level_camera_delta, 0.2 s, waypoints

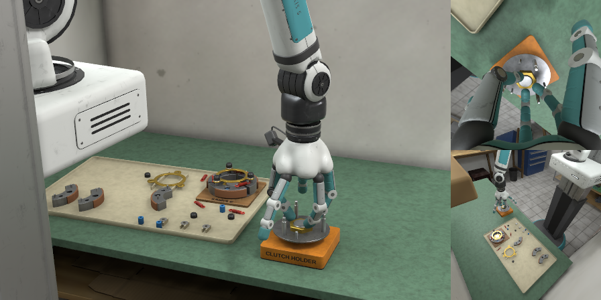R 121 600 1200, 0 100 0, 91 0 -41, 25, tips 0 -19 145, 102 -33 138, 11 17 146, -13 16 146, -101 -33 138. Base. Camera 667, -1 37 93, 100 2 0

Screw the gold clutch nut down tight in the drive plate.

R499499500501462500507t500495502i511496491m503502501r499503501l488496491 B500500500
